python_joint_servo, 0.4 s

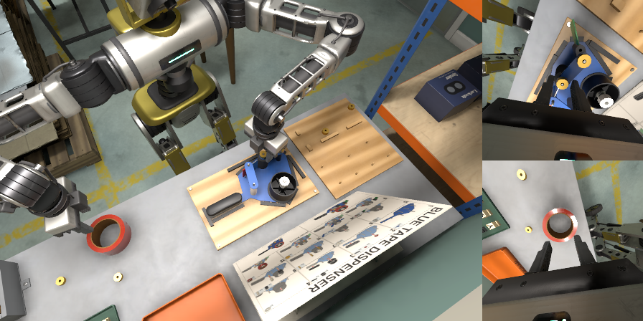R joints 112 103 -96 129 -84 105 -46, 264 -406 1005, 0 0 -100, -96 29 0, 44. L joints 91 30 -93 114 90 -86 2, 365 65 937, -1 -2 -100, 99 14 -1, 33. Torso joints 404. Base. Camera 653 -209 1659, -38 26 -89, 61 79 -3
right.servo_j([1.953, 1.791, -1.682, 2.257, -1.468, 1.825, -0.795])
right.gripper.move(0.044)
left.servo_j([1.586, 0.517, -1.631, 1.989, 1.573, -1.503, 0.043])
left.gripper.move(0.033)
torso.move(0.404)
base.move(0.000, 0.000, 0.000)

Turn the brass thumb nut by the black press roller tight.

right.servo_j([1.987, 1.786, -1.691, 2.253, -1.457, 1.847, -0.791])
left.servo_j([1.614, 0.517, -1.644, 1.988, 1.598, -1.494, 0.926])
torso.move(0.399)
